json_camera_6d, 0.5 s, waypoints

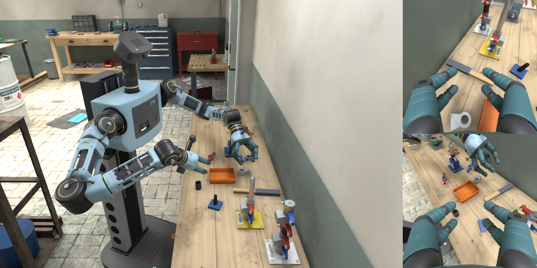R -6 118 1082, 48 27 84, 80 26 -54, 47, tips 19 -32 131, 19 32 132, -19 32 132, -19 -32 132. L 206 112 1224, 29 88 -37, -93 18 -32, 43, tips 19 29 131, 19 -30 131, -19 -30 131, -19 30 131. Base. Camera 800, -1 -89 -46
{"right": {"position": [-0.006, 0.118, 1.082], "rotation": [0.366, -0.927, 0.085, 0.798, 0.265, -0.542], "gripper": 0.047, "thumb": [0.019, -0.032, 0.131], "index": [0.019, 0.032, 0.132], "middle": [-0.019, 0.032, 0.132], "ring": [-0.019, -0.032, 0.132]}, "left": {"position": [0.206, 0.112, 1.224], "rotation": [0.212, -0.438, -0.874, -0.932, 0.179, -0.316], "gripper": 0.043, "thumb": [0.019, 0.029, 0.131], "index": [0.019, -0.030, 0.131], "middle": [-0.019, -0.030, 0.131], "ring": [-0.019, 0.030, 0.131]}, "base": [0.000, 0.000, 0.000]}

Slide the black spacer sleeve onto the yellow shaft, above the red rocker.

{"right": {"position": [-0.017, 0.151, 1.201], "rotation": [0.200, -0.963, 0.180, 0.942, 0.139, -0.304], "gripper": 0.040, "thumb": [0.019, -0.028, 0.131], "index": [0.019, 0.029, 0.131], "middle": [-0.019, 0.028, 0.131], "ring": [-0.019, -0.028, 0.131]}, "left": {"position": [0.207, 0.110, 1.226], "rotation": [0.211, -0.436, -0.875, -0.933, 0.178, -0.314], "gripper": 0.043, "thumb": [0.019, 0.029, 0.131], "index": [0.019, -0.029, 0.131], "middle": [-0.019, -0.031, 0.131], "ring": [-0.019, 0.030, 0.131]}, "base": [0.000, 0.000, 0.000]}
